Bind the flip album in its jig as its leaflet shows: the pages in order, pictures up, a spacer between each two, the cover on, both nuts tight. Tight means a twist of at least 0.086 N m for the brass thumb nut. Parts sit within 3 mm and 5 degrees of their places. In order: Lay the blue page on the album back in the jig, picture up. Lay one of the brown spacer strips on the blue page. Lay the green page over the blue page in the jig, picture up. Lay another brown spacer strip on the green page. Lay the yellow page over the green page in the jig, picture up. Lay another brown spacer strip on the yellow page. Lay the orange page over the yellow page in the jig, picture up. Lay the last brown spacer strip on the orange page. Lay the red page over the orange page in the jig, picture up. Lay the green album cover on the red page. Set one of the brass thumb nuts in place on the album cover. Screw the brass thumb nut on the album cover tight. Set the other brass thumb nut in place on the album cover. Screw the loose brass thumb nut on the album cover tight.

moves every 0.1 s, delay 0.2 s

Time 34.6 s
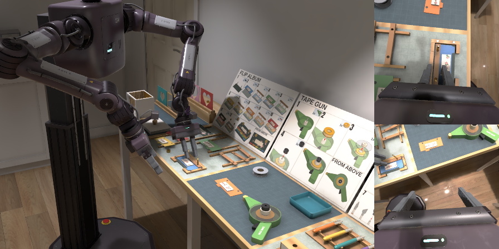C523 R479664555549586512524500403110e379569526 L506692622523586455411500454025e505584711

R521505550500497500500 L502474513
R521505549500497499500 L504474522500499500500
R520505550500497499500 L506478532500497500500e494488535
R520505550500496500500 L508484542500497500500e488493545
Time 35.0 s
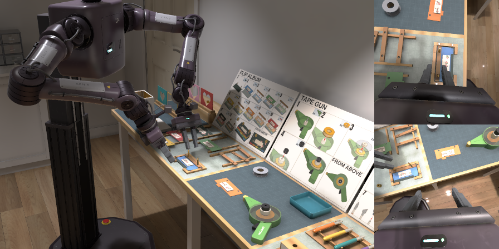C523 R488667576549586515529500404078e389588527 L507682625523586455411500454025e506578716

R521505550500496500500 L510488547500496500500e485492549
R521506550500497499500e538530522 L510490549500495500500e479496549
R521506549500497499500 L510490549500495500500e473498550
R520505548500497499500 L510490549500495500500
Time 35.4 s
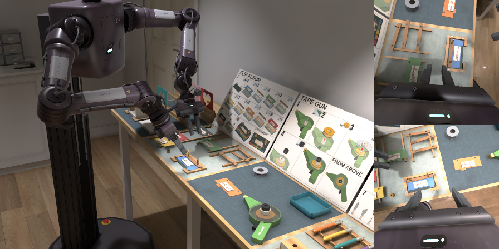C523 R498670598549586517534500406078e404606534 L511675644526586456414500449025e501573735

R520505548500497500500 L510490548500496500500e466497542
R520505548500497500500 L510490548500496500500e462499539
R520505548501497499500 L510491550501495500500
R520505548501496499500 L510491549501495500500
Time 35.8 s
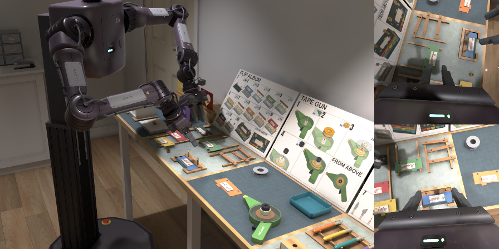C523 R508673620548586520538500408078e420617547 L516670665529586458418500443025e487571757

R520505548500496499500 L510490547500495500500
R520505546500497499500 L510490546500495500500
R518506541501498499500 L509491543500495500500
R514507534501498499500 L507492536500496500500
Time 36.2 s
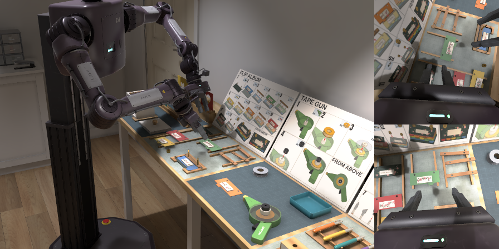C523 R517676642548585522543500410078e435621562 L521666687532586461423500437025e468570771

R509508522 L504494524
R505508511500499500500 L502496513501499500500
R501506503 L501498505
R499502500
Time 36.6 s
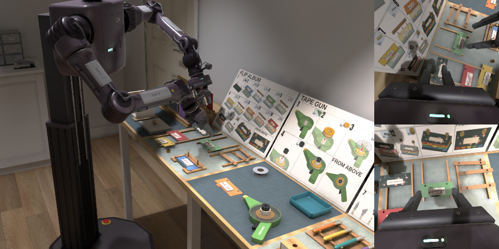C523 R523679655548585524545500411078e443621574 L524664701533586462425499433025e456569777

R498501499
L498499500
hold
hold
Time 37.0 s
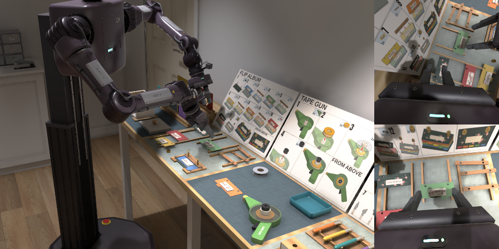C523 R524681656547585524546500411078e444621575 L525663702533587463426500433025e455569777

hold
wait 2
R499499499 L499499498
R499499498e498503501 L498499497
hold
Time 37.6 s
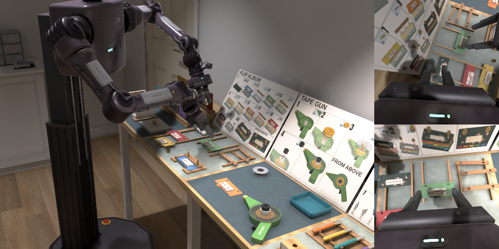C523 R523681656547585524546500411078e444621575 L524663702533587463426500433025e455569777

R498499499
hold
hold
R500502500
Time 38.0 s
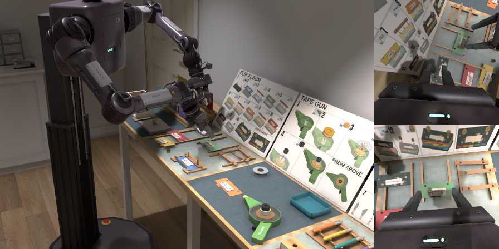C523 R523681655547585524546500411078e443622575 L524663702533587463426500433025e455569777

R502507501
R503513502501500499500
R504517502
R503518501
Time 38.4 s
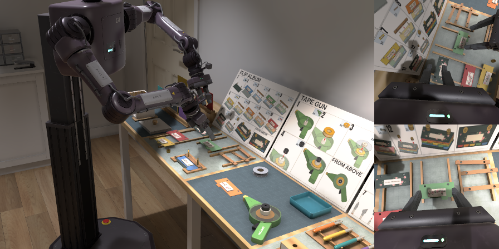C523 R524683656547585524546500411078e444622575 L524663702533587463426500433025e455569777

R501516501
R500512501
R499508500
R499504499
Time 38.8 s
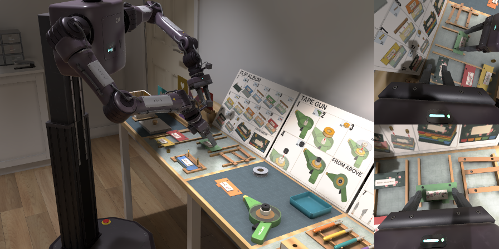C523 R526691657548584525546500411078e444622577 L524663702533587463426500433025e455569777

R498502499
hold
R499500499
hold
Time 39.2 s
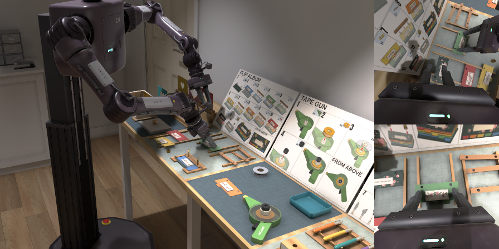C523 R526693657548584525546500411078e444623578 L524663702533587463426500433025e455569777

R499500499500499500479
hold
hold
hold
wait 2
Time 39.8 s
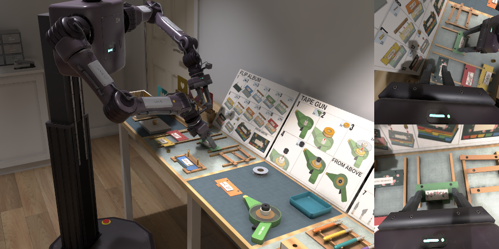C523 R526693657548584525547500412074e444622578 L524663702533587463426500433025e455569777

R499499500
R499497500
R499493500
R499486499
R499481499
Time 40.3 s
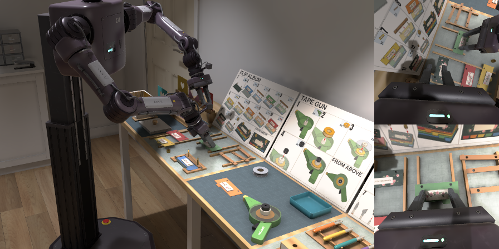C523 R526693657547584525547500412059e444622578 L524664702533587463426500433025e455569777

R499479500
R499481500
R499486500
R499492499
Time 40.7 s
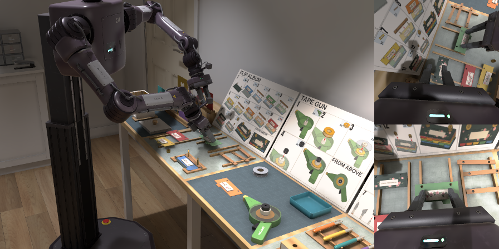C523 R526686657548584525547500412059e445622576 L524663702533587463426500433025e455569777

R499496499
hold
R499499500
hold
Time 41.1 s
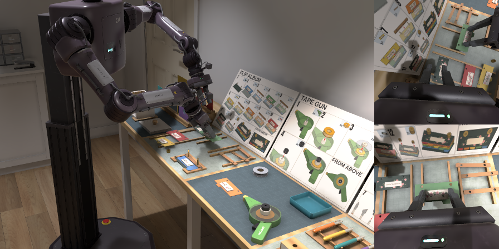C523 R526682657548584525547500412059e445621576 L524663702533587463426500433025e455569777

hold
R496496496
R493492490
R488491481e489503486
R482491473
R478493465
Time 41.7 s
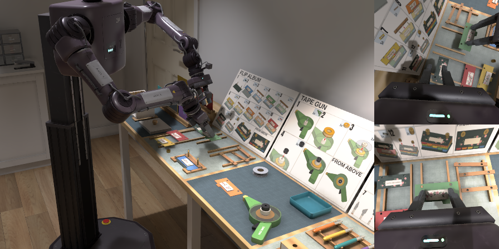C523 R524680654548584525547500412059e444621574 L524664702533586463426500433025e455569777

R475496461
R473499459
R474500459
R474500459 L499499500
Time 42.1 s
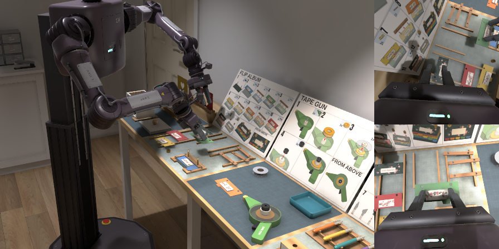C523 R514677638548584525547500412059e434621561 L524663702534586463426500433025e455569777

R475501461
R480504467
R484508476
R490510486e485498494
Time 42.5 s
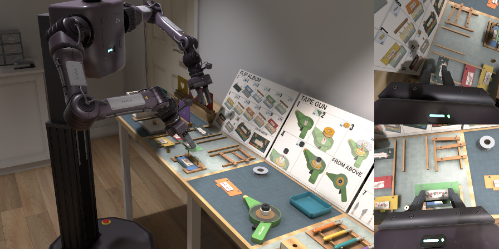C523 R503678621548584525547500412059e421616546 L524663702534586463426500433025e455569777

R495509493
R498506497
R499503499
hold
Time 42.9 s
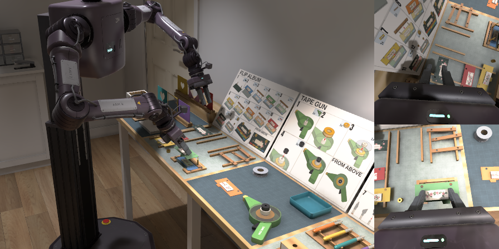C523 R500682615547584525547500412059e414614542 L524663702533587463426500433025e455569777

hold
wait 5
R500500501
R503501502
R505502502
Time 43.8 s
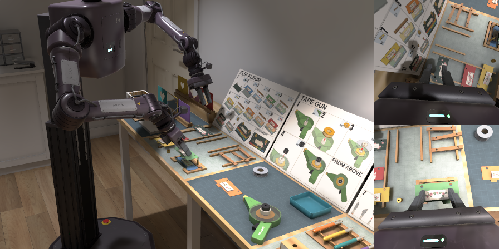C523 R500682615548584525547500412059e413614542 L524663702533587463426500433025e455569777

R506503503
R504504503
R501505501
R499507499
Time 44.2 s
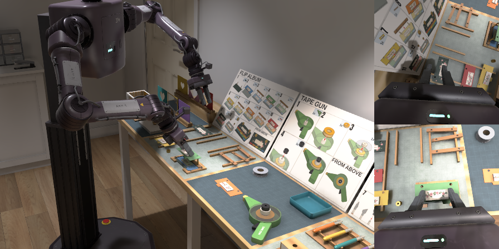C523 R503683617547584525547500412059e416615544 L524663702533587463426500433025e455569777

R498509499
R499511500
R499513500
R499512500
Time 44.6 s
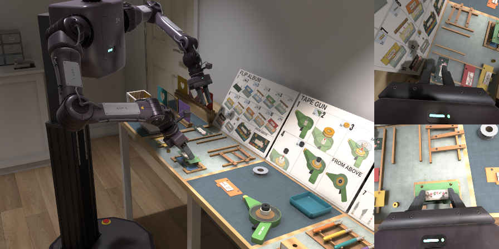C523 R503687617547584525547500412059e416616544 L524663702533587463426500433025e455569777

R499508499
R498504499
hold
hold
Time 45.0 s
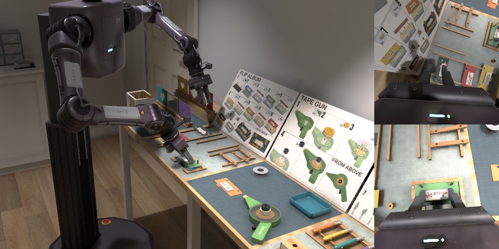C523 R503692617547584525547500412059e416617546 L524663702533587463426500433025e455569777

hold
R499499499500500500512 L500500493
L502502485500501499503
R500495499 L505504473500502499500
R500490499 L507506463499503500500
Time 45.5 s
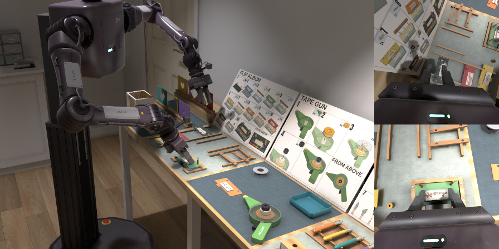C523 R503692617547584525547500412059e416617546 L524664701533586463426500433025e456569777

R499482497 L510507455499504500500e546501476
R497476494 L510508451500504499500e549501468
R493474486500501500500 L510507449500504499500
R488475476500502501500 L509508450499505500500
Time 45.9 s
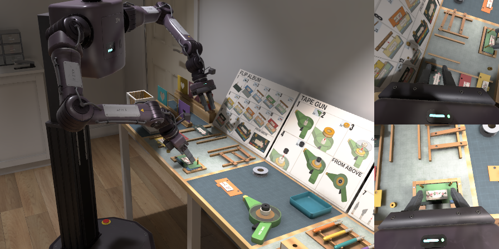C523 R503688616547584525547500412071e416616544 L528667686532586460423499437028e471570770

R485479466500503501500 L509508450499505499500
R482483458500504500500 L510508450500504499500
R480487454500505501500 L509508450500504499500
R480489452500505501500 L510507450499504499500e526507454
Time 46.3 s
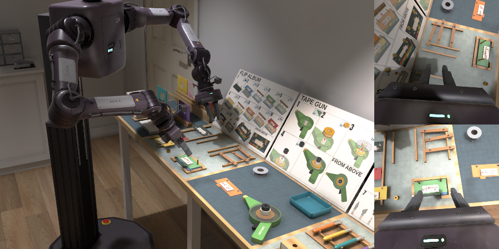C523 R499677606548585523544500410071e410609537 L533671663530585457418500442028e489572754

R481489452500505501500 L510508450499504499500
R480489453500506501500 L510508452499505499500
R480489453500506501500 L508509459499504500500
R481489453499505500500 L507509467500503500500
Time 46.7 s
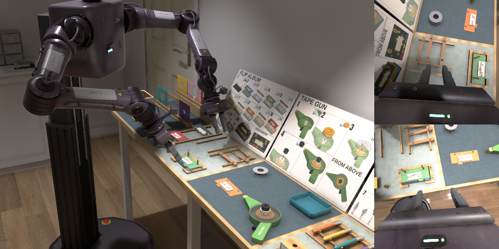C523 R491672585548585520537501407071e396595529 L538675640528585455415500447028e501576734

R480489454499505500500 L504510479
R481489454500506501500 L502509489499501499500
R482489459500505501500 L501505497
R485490465499504501500 L500503501
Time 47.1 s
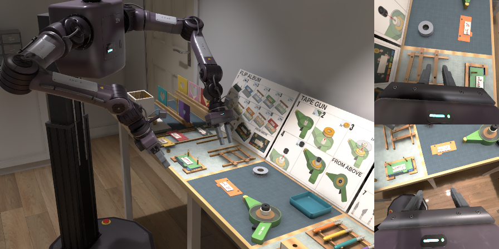C523 R482668564549586515529501404071e384578525 L541680625525585454412500452028e505580719

R489494476499503500500 L500501502500500500500
R494497486500502500500
R497498494
hold
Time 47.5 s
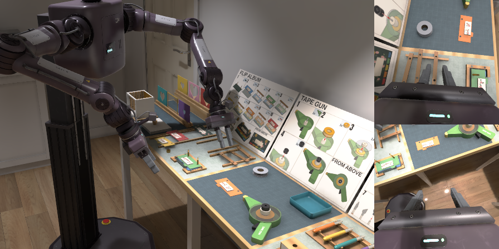C523 R476664548549586512522501403071e377565526 L542681624526585453412500452028e505582718

hold
hold
hold
hold
R500500503 L499499503
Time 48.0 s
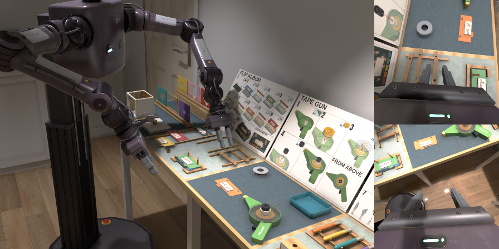C523 R475663546549586512522501402071e377564526 L542681624526585453412500452028e505582718

hold
L500499502
hold
hold
L500503500
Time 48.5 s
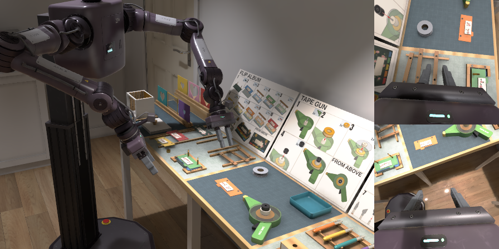C523 R475664547549587512522501402071e377565526 L542681624526585453412500452028e505582718

L501507499
L501513498
L503517497499499500500
L502518498
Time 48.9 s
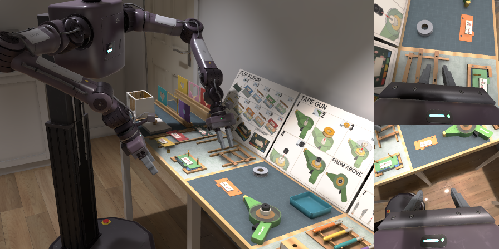C523 R475664547549586512522501402071e377565526 L542683624526585453412500452028e505583717

L501516499
L499512500
L499508501
L500505501
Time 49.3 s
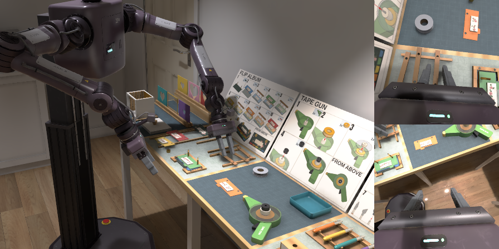C523 R475664547549587512522501402071e377565526 L543691622526584453413500452028e504588713

L500502501
hold
hold
R499499502 L499499501500500500483
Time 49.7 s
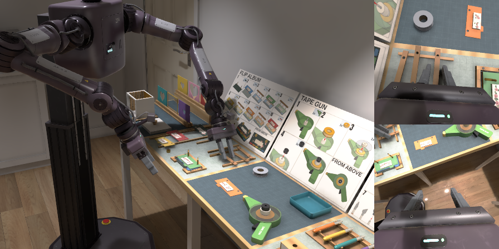C523 R475664547549587512522501402071e377565526 L544694622526584453413500452028e503589712

L499499501
hold
hold
hold
hold
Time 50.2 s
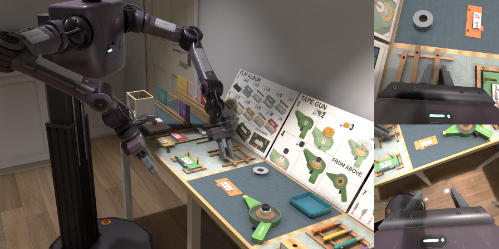C523 R475664547549586512522501402071e377565526 L543694622526584453413500452016e503589712

L499498501
L499497501500500499497
L500493501
L499487501
L499482501
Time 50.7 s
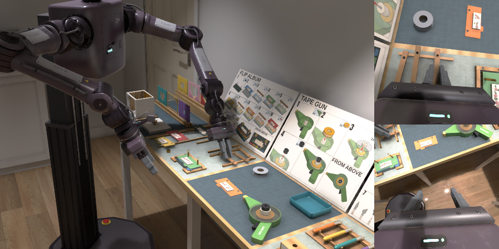C523 R475664547549587512522501402071e377565526 L544693622526584453413500451013e503589712

L499480502
L500481502
L499486501
L500491501
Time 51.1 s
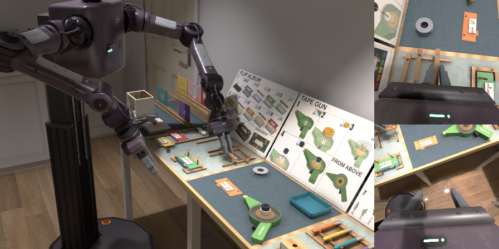C523 R475664547549586512522501402071e377565526 L544686622527584453413501451013e504585715

hold
L499499501
hold
hold
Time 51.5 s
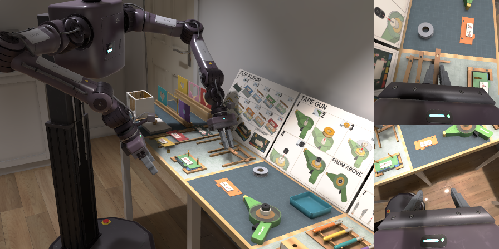C523 R475664547549587512522501402071e377565526 L544682622527584453413500451013e505583716

L495496501
L489493500
L479491498e501494502
L470490496
L460493495500501500500
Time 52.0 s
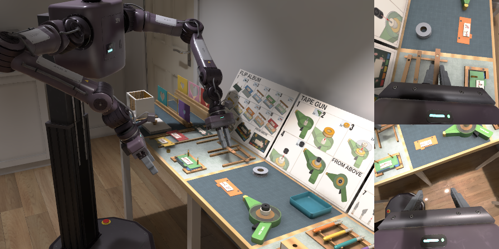C523 R475664547549587512522501402071e377565526 L540681622527584453413500451013e505582717

L453497494
L451499494500501501500
L453500493
L460504494500501500500
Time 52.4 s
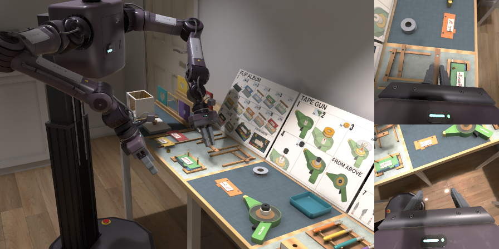C523 R475664547549587512522501402071e377565526 L522678619526584453412500452013e505581719

L469507496
L481509498
L491509500
L497507502
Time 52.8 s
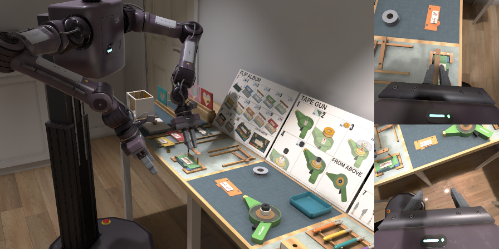C523 R475664547549587512522501402071e377565526 L506680616525584453412500453013e504585716

L499503502
hold
hold
hold
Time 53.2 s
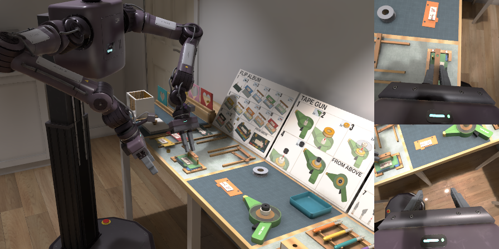C523 R475664547549586512522501402071e377565526 L505683616525584453412500453013e504587715

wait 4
L501500501
L503501502
L505501504499501500500
L507502505
L506503504
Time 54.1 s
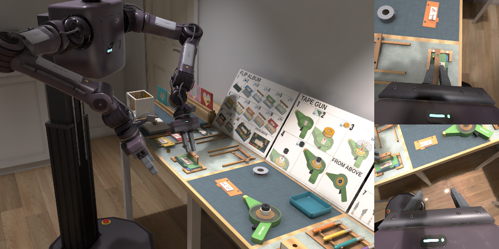C523 R475664547549587512522501402071e377565526 L506684617525584452411500454013e504587716

L503504502
L500506502e500501495
L499508501
R499499501 L499510501
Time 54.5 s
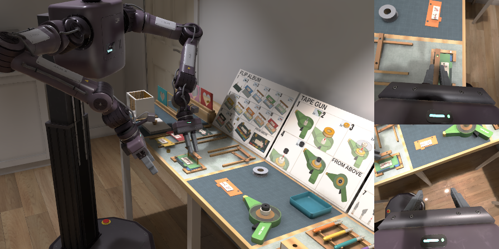C523 R475664547549587512522501402071e377565526 L508685618525584452411500454013e504587717

L499511501
L499509501
L500506501
L499503502
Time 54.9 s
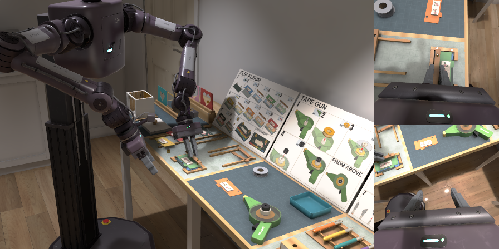C523 R475664547549587512522501402071e377565526 L508690618525584452411500454013e503589715

hold
hold
hold
R499500508 L500499501500500499512
R499501517499499500507
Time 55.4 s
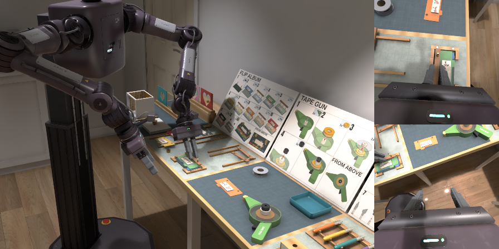C523 R475664547549586512522501402071e377565526 L508691618525584452411500454013e503590715

R499502529499498500500 L499495501
R499503540499497499500 L499489501
R498505548499497499500 L503481502
R498505553499497499500 L508475504500500500503
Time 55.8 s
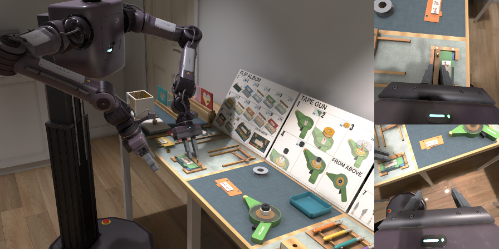C523 R475665556549587512524500403078e378567526 L508690618525584452411500454025e503590715

R498505554499497500500 L517474508
R498506554499497500500 L528477512500501501500
R498506554499497499500 L538483516501502501500
R498506553498496499500 L545489519501502501500
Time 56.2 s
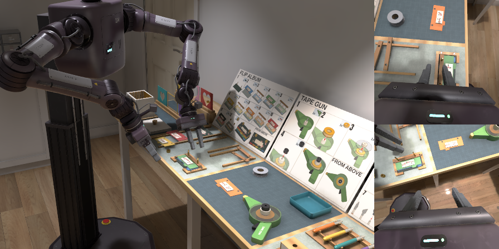C523 R475667579549586513528498404078e383578526 L514680620525584452411500454028e504584719

R498505553498496500500 L547492520501502501500
R498505553499497500500e526542516 L548492520501503500500
R498506554499497499500 L548492521501503500500
R499506553499497499500 L548493521501502500500
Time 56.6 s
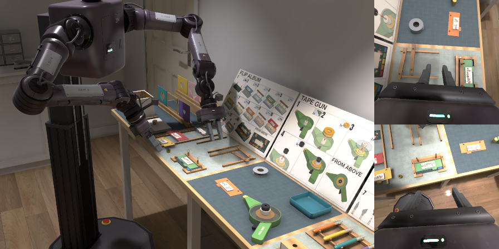C523 R474670602549586514533496406078e391597530 L534675628522585452409500457028e504578725

R498506553499496499500 L543493518501502500500
R498505553499496499500 L537493515501502500500e505494487
R498505553499497500500 L526495511501501500500e503496490
R498506552499497500500 L515497507501501500500e501499493
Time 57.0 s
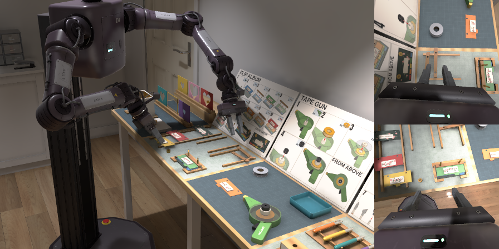C523 R474673626549586515538494408078e402614540 L555672636520586453408500461028e504575725

R497506552499496499500 L506498503
R497506552499496499500
R498508547500497499500
R498509540500498499500
